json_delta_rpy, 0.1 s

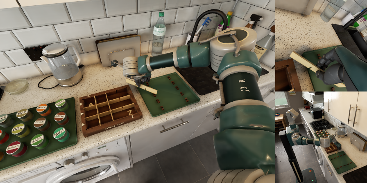R 596 -214 994, -1 1 -100, 66 -75 -1, 0, tips 15 40 124, 24 55 125, 6 56 125, -10 42 57, -22 41 52. Base. Head -20 49. Camera 128 -31 1508, 62 -22 -75, -34 -94 0

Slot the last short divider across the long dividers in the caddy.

{"arm": {"position": {"x": -3.3, "y": 12.0, "z": 0.1}, "rotation": {"roll": -0.3, "pitch": 0.1, "yaw": -4.2}}}
